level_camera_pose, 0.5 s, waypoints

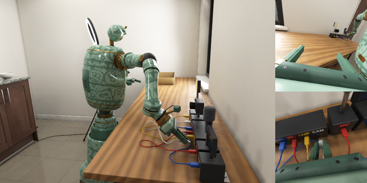R 199 420 773, 69 71 -14, -19 -1 -98, 15. L -30 353 1794, 68 7 -73, -74 0 -68, 110. Base. Camera 468, -1 24 97, 100 3 0
R550605443569571486481499402015 L492588698568507427426500432110 B500500500

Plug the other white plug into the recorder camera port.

R551605443570570486481500402000 L493588698
